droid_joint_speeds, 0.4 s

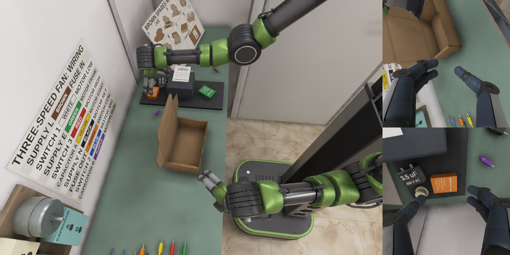R joints -4 37 50 -41 -84 -76, 716 -247 948, 19 -1 -98, 4 100 0, 77, tips 0 -48 146, 12 47 146, -12 47 146. L joints 16 -17 123 11 -101 -57, 427 201 989, 55 -55 -63, -47 42 -78, 29, tips 0 24 145, 12 -23 146, -12 -23 147. Torso joints 756. Base. Camera 425 430 1706, 9 -52 -85, -99 -12 -4

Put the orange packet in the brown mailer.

[0.00, 0.11, -0.45, -0.04, 0.25, 0.23, 0.46, 0.000, 0.010, -0.003, 0.000, -0.016, 0.000, 0.000, -0.013, 0.000, 0.00, 0.00, 0.00, 0.00, 0.00, 0.00, 0.77, 0.000, 0.000, 0.000, 0.000, 0.000, 0.000, 0.000, 0.000, 0.000, 0.000, 0.000, 0.000, 0.000]
